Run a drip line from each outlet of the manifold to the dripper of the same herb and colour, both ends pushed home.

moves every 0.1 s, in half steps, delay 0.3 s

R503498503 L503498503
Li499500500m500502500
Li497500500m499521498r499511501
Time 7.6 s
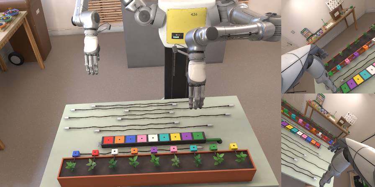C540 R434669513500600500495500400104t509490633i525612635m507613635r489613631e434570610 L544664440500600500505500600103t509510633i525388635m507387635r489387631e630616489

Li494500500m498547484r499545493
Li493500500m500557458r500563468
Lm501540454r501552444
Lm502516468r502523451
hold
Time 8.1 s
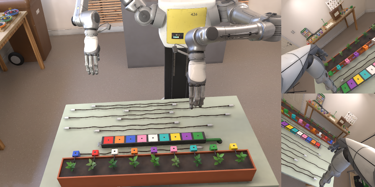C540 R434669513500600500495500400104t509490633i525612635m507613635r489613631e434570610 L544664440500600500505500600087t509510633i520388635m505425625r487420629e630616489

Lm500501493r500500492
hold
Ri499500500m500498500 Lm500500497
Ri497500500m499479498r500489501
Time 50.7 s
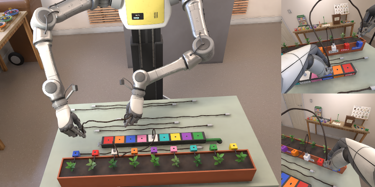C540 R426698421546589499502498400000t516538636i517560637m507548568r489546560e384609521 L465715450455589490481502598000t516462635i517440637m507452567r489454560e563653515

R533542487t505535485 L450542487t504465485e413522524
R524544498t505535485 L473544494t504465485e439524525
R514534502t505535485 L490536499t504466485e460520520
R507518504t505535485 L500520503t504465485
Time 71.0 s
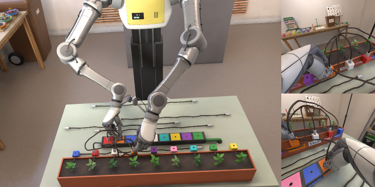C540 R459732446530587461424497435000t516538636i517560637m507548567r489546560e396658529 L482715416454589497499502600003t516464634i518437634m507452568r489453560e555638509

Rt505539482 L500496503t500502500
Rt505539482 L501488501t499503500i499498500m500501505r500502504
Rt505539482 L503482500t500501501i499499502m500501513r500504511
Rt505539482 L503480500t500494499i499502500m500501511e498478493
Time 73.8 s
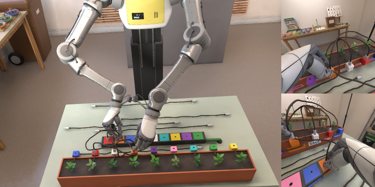C540 R459732446530587461424497435000t516538636i517560637m507548567r489546560e396658529 L483710416454589497499503600002t516463635i517435636m507453581r489457571e558634507

Rt505539482 Lt501495500i500505500
Rt505539482 L500502503t501494498i501506498m500500499
Rt505539482 L499508501t502485495i503515495m500500497r500499498
Rt505539482 L497512500t503477491i504522491m500500496r500500497
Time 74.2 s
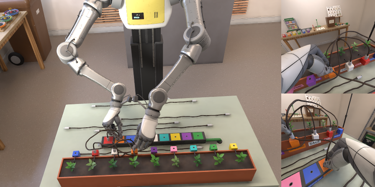C540 R459732446530587461424497435000t516538636i517560637m507548567r489546560e396658529 L483710416454589497499503600000t517459635i517439636m507453581r489457571e558634507

Rt505539482 L499516501t503475490i504524490r500500497
Rt505539482 L500520503t503475490m500500497r500500497
Rt505539482 L500524503t503476490m500500497r500500497
Rt505539482 L500528503t503476490m500500497r500500497
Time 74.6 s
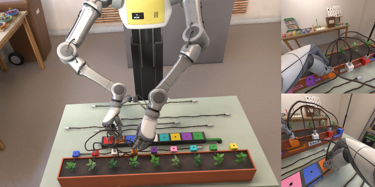C540 R459732446530587461424497435000t516538636i517560637m507548567r489546560e396658529 L482710416454589497499503600000t517457635i518440636m507453577r489457568e557634508

Rt505539482 L500530503t503476490m500500497r500499497
Rt505538482 L499532504t503476490m500500497r500499497
Rt505538482 Lt503476491m500500497r500499497
R501514501t505538482 Lt502479492i503521491m500500497
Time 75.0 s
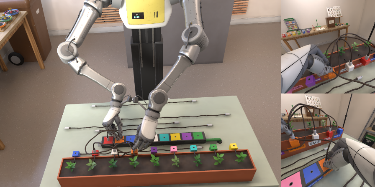C540 R459732446530587461424497435000t516539635i517560637m507548567r489546560e396658529 L483711415454589497499503600000t517457635i518440636m507453573r489456564e556635508

Rt505538482 Lt502479492m500499498r500499498
Rt505538482 Lt503478491i503523490m500499498r500498499
Rt505538482 Lt503477491i502524490
Rt505538482 Lt502477491
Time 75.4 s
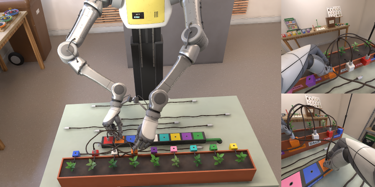C540 R459732446530587461424497435000t516539635i517561637m507548567r489546560e396658529 L483711415454589497499503600000t517457635i520440636m507453569r489455561e556636508

Rt505538482 Lt503477491
Rt505538482 Lt503477491
R500512503t505538482 L496524504t503477491r500500499
R500508503t505538482 L496512504t503477491
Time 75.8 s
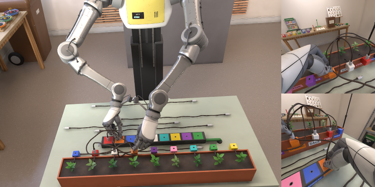C540 R459732446530587461424497435000t516539635i517561637m507548567r489546560e396658529 L483711415454589497499503600000t517456634i517440636m507452568r489453561e556636508

R501504501t503526490i505473489 L495504506t502479491i504523490
R501502501t501506498i501493498 L496502504t501488495i503514494m500500502r500501503
Rt500500499i500501500 L497502506t499503499i500500498m500501505r500503508
R500500503t500500499 L497500506t498511500i497493499m500501510r500501508
R500494506i500501500 L503494506t498512500i498492499m499501509r500501506
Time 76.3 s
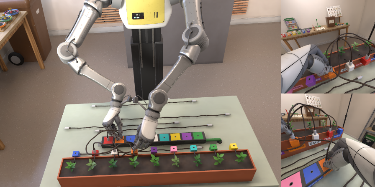C540 R459732446530587462424498435001t516538636i517561637m507548567r489546560e396658529 L482711415454589497499503600000t517456634i519439636m507452569r489454561e557635508

R495482512t500500501i500501500 L512482505t498510500i498492500r500501505
R487466520t500497500i500503499e477480501 L524466506t499504500i499497500m500500502
R479446532t499495500i499506499m500499505r500498504e463468504 L539448511500500500500t500500501m500500501
R478438539500498503500t499494499i499507499m500499504r500499506e458462508 L556440516500500497500t500498500
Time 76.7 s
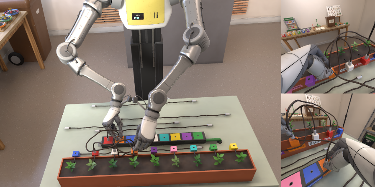C540 R459731447530587462424498435004t516536635i517563637m507548567r489546560e395657529 L483710415455589497499502600009t516468634i516432635m507453579r489456570e559634507

R481446539503494508500t500498499i499504499m500499508r500499506 L569446525500500492500
R488464537506492514500t500501499m500500504r500499506 L578468536502500486500t500499500e568442503
R497482533509490519500m500500503r500499505 L586490549503500479500
R504496528511486524500i500499500m500500502r500499504 L592506557502502472500
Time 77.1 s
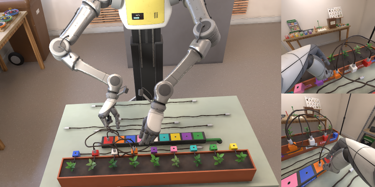C540 R454720454529588463425496433011t515531635i516569636m507547573r489545565e386650531 L493699418457590496498503600009t516467634i516431635m507453580r489457572e573625507

R510504528514484526500m500500502 L593518564503502470500
R511506526514484526500m500500502 L593520564503502470500e554470515
R511506526514484526500m500500502 L592520562501500469500e544466514
R508508527511486526500m500500502 L593522564501500469500
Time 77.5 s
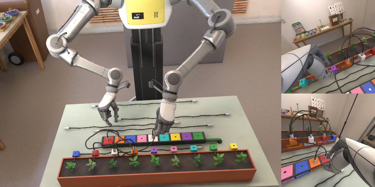C540 R454718460518594472433490426009t516533634i516569635m507547576r489543571e386646529 L511700428473596497499503600009t516467634i516431635m507453580r489457572e588616509

R508506527511486526500m500500502e527488476 L592520562503500467500
R510510528514484526500m500500502 L593522564503502467500
R510506525514484526500 L592522562501502469500
R510506528512486525500 L593524564503500470500e533486517
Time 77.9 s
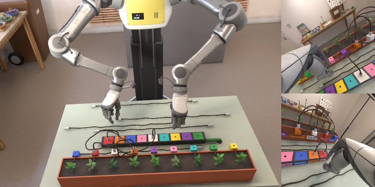C540 R455720466502598481443485419009t516533634i516569635m507547579r489543571e390644525 L531704441494600497499503600009t516467634i516431635m507453580r489457572e599611513

R510504528511486526500 L591524564504500469500e526484513
R508504527511486526500 L591524564503500467500e526492513
R508502527512484525500e519500488 L592524562501500469500e526500516
R508498527511486524500e529490480 L592524562501500469500e525500517
